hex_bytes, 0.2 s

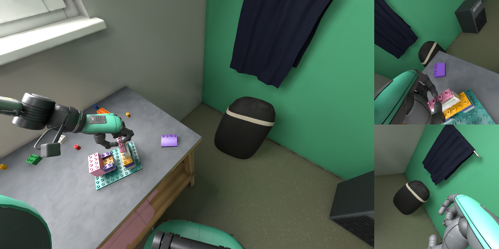R 351 152 136, 0 100 1, 21 -1 98, 28, tips 16 17 107, 16 76 108, 7 43 74, -10 40 66, -22 40 59. L -237 408 245, 0 100 -1, -89 0 -46, 4, tips 18 -33 107, 18 -59 109, 6 -45 62, -10 -43 56, -22 -42 51. Base. Head 12 40. Camera 508, -4 79 61, 100 5 0

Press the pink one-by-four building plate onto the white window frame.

800800800800800800B618008008008008008008008008008008008008008008007FF7F081B7F481A7FEFFF800800800800800800800800800800800800800800800800800800800800
